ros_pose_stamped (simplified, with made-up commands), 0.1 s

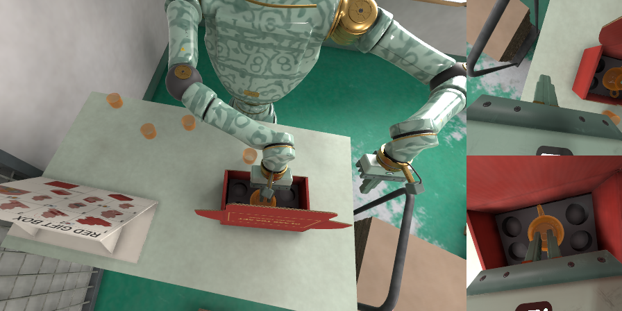R 542 121 78, 34 6 -94, 16 -99 0, 12. L 474 385 157, 26 4 -96, 14 -99 0, 0. Base. Camera 754 41 771, -43 -7 -90, -22 97 4
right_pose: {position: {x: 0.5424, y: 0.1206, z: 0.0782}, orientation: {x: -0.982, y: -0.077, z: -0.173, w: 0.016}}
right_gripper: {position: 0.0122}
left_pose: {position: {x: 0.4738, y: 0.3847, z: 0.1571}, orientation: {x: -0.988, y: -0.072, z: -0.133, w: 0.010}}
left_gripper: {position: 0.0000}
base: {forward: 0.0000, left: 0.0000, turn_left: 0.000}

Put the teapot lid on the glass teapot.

right_pose: {position: {x: 0.5424, y: 0.1201, z: 0.0785}, orientation: {x: -0.982, y: -0.077, z: -0.171, w: 0.015}}
right_gripper: {position: 0.0000}
left_pose: {position: {x: 0.4739, y: 0.3848, z: 0.1573}, orientation: {x: -0.988, y: -0.072, z: -0.133, w: 0.010}}
left_gripper: {position: 0.0003}
